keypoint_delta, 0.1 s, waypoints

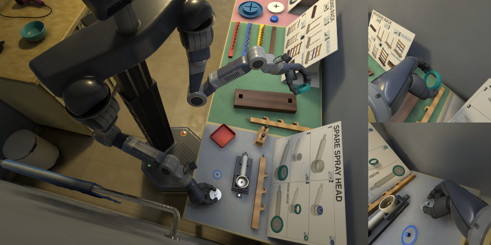R 50 988 150, 76 65 8, 10 0 -99, 11, tips 16 28 125, 15 65 125, 6 43 72, -10 42 63, -22 40 57. L 416 777 535, 49 64 -59, -77 0 -64, 52, tips 16 -13 124, 24 -79 126, 7 -80 126, -10 -43 56, -22 -42 51. Base. Camera 1009, -7 89 45, 100 8 0

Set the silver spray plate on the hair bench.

R503476501501500491499500510t500508498i501494498m500501499r500499500l501499500 L500499500511501509490501492t501482498i498510499m500509498r501501500l501501500 B501500500
